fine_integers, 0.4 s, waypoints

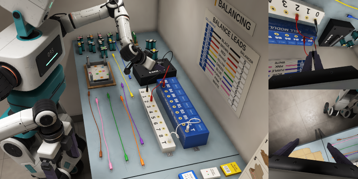R 380 -400 193, 9 0 -100, 0 100 0, 128. L 574 287 182, 48 61 -63, -79 61 -1, 10. Base. Camera 730 -879 982, -19 75 -63, 97 25 0
37960,-40013,19301,48,30505,-36,12800,57427,28723,18160,-10122,20609,4740,1049,0,0,0

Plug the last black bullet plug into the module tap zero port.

37974,-39988,19281,51,30505,-30,12800,57749,27987,16423,-9336,20902,4354,148,2,1,-1
